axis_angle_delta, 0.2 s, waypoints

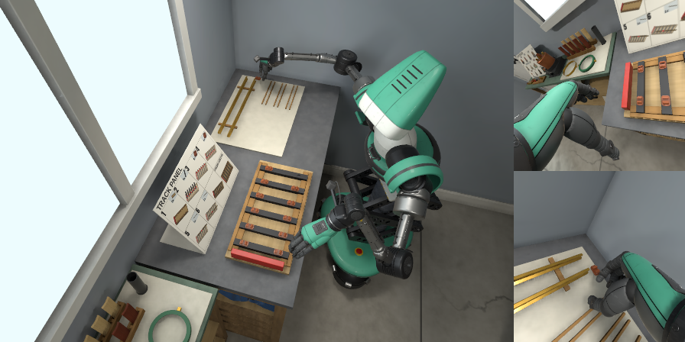R 516 -643 900, 17 -1 -99, 14 -99 3, 16, tips 16 25 124, 15 69 125, 6 43 74, -10 40 66, -21 40 59. L 515 386 1026, 1 -1 -100, -99 -17 -1, 96, tips 15 12 123, 21 -106 124, 4 -106 125, -13 -107 122, -28 -104 102. Base. Camera 743 841 2046, -8 -60 -80, -99 13 0

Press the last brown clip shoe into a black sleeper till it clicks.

right position: 0.5 -6.0 -0.7; rotation: -0.02 -0.05 -1.00 12.5; gripper: 1.6; thumb: 0.0 0.0 0.0; index: 0.0 0.0 0.0; middle: 0.0 0.0 0.0; ring: 0.0 0.0 -0.1; little: -0.1 0.0 -0.1
left position: 0.0 0.0 0.0
base: 0.0 0.0 0.0
